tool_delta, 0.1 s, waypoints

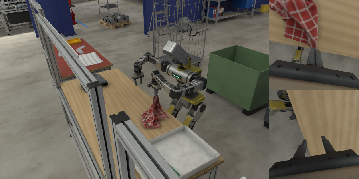R -24 1060 1895, 0 100 0, -89 0 -46, 50. L 131 1026 1612, 0 100 0, -46 0 89, 2. Base. Camera 1977, -3 51 86, 100 6 0

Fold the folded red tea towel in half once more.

R500500500500500501500 L501533516500500500502 B500500500
